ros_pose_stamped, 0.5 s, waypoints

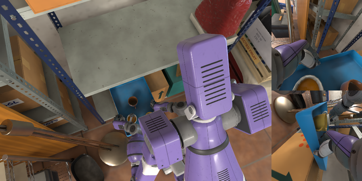R 385 49 470, 71 0 -70, 0 100 -1, 0, tips 16 40 124, 22 52 125, 3 52 125, -13 53 121. L 391 309 478, 66 -17 -73, -11 -99 12, 0, tips 15 -38 123, 21 -50 124, 5 -50 124, -13 -50 122. Camera 69 298 1702, 34 -12 -93, -37 -93 -1
right_pose: {position: {x: 0.3845, y: 0.0489, z: 0.4700}, orientation: {x: -0.003, y: 0.923, z: -0.002, w: 0.385}}
right_gripper: {position: 0.0000}
right_thumb: {thumb_x: 0.0156, thumb_y: 0.0403, thumb_z: 0.1236}
right_index: {index_x: 0.0217, index_y: 0.0521, index_z: 0.1250}
right_middle: {middle_x: 0.0029, middle_y: 0.0524, middle_z: 0.1250}
right_ring: {ring_x: -0.0130, ring_y: 0.0526, ring_z: 0.1214}
left_pose: {position: {x: 0.3910, y: 0.3092, z: 0.4775}, orientation: {x: 0.930, y: -0.031, z: 0.357, w: 0.079}}
left_gripper: {position: 0.0000}
left_thumb: {thumb_x: 0.0152, thumb_y: -0.0375, thumb_z: 0.1234}
left_index: {index_x: 0.0210, index_y: -0.0498, index_z: 0.1240}
left_middle: {middle_x: 0.0048, middle_y: -0.0505, middle_z: 0.1244}
left_ring: {ring_x: -0.0125, ring_y: -0.0497, ring_z: 0.1221}

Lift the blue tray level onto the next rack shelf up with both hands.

right_pose: {position: {x: 0.3812, y: 0.0485, z: 0.4710}, orientation: {x: 0.001, y: 0.923, z: -0.002, w: 0.385}}
right_gripper: {position: 0.0001}
right_thumb: {thumb_x: 0.0192, thumb_y: 0.0716, thumb_z: 0.1063}
right_index: {index_x: 0.0198, index_y: 0.0341, index_z: 0.1156}
right_middle: {middle_x: 0.0044, middle_y: 0.0424, middle_z: 0.1199}
right_ring: {ring_x: -0.0115, ring_y: 0.0474, ring_z: 0.1191}
left_pose: {position: {x: 0.3882, y: 0.3083, z: 0.4781}, orientation: {x: 0.930, y: -0.033, z: 0.357, w: 0.080}}
left_thumb: {thumb_x: 0.0192, thumb_y: -0.0677, thumb_z: 0.1084}
left_index: {index_x: 0.0199, index_y: -0.0345, index_z: 0.1155}
left_middle: {middle_x: 0.0049, middle_y: -0.0420, middle_z: 0.1201}
left_ring: {ring_x: -0.0110, ring_y: -0.0418, ring_z: 0.1181}
